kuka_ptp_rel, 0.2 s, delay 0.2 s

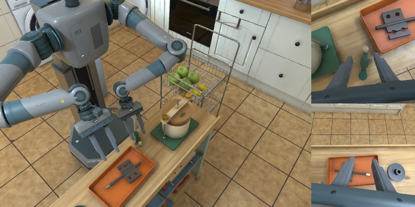R joints 97 62 -96 127 60 -80 -101, 613 -340 281, 54 -10 -84, -18 -98 -1, 46. L joints 78 5 -108 111 -139 81 100, 531 -110 72, 48 -14 -87, -28 -96 0, 56. Torso joints 728. Base. Camera 1048 -582 1090, -43 51 -75, 77 64 0

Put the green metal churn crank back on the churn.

L: PTP_REL {A1 -1.50, A2 -0.14, A3 -1.05, A4 -1.34, A5 -1.89, A6 -1.06, A7 0.14}
